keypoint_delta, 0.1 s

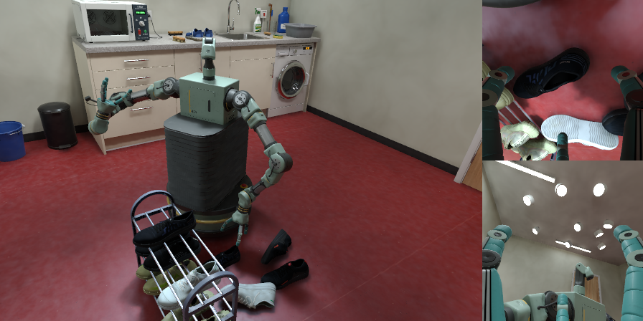R -622 451 1542, 37 -89 27, 71 8 -70, 142, tips 0 -82 147, 71 41 146, -71 41 147. L 34 1169 1267, -21 96 -18, 74 28 61, 142, tips 0 79 147, 68 -39 147, -69 -40 147. Base. Camera 1336, 3 48 87, 100 -6 0

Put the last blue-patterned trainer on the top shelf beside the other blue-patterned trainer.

R500500500t500499500i500500500m500499501 L499508500504501502498499497t500501500i501500500m500500500 B500500500
